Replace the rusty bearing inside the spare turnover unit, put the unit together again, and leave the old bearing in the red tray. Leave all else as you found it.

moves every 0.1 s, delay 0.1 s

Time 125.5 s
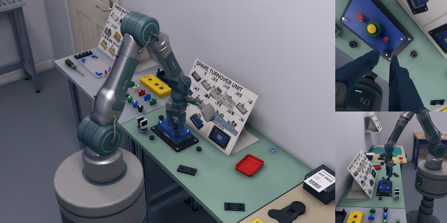C535 R507811659500600500587500451029e471666622

R501509500
R501514501
R500515500
R499511500
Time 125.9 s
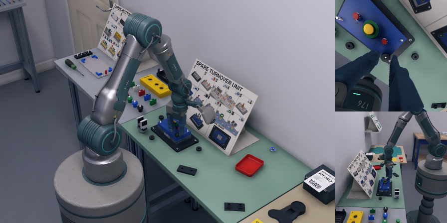C535 R507816660500600500587500451029e474670625

R498506499
R498503500
hold
hold
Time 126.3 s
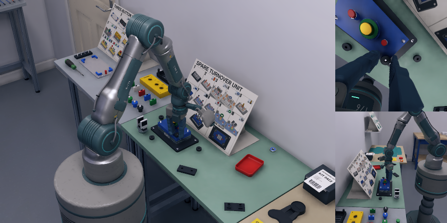C535 R507818660500600500587500451029e475671626

hold
R499498499500500500471
R498498500500496500500
R499499502500475500500
R500499504500452500500
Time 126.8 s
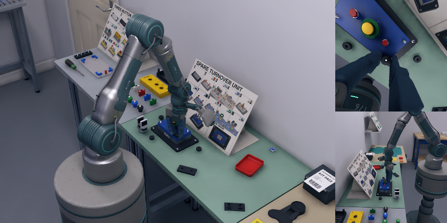C535 R507818660500600500594500465022e474671626

R500499505500442500500
R499499505501440500500
R498499504501440501500
R497500504501440500500
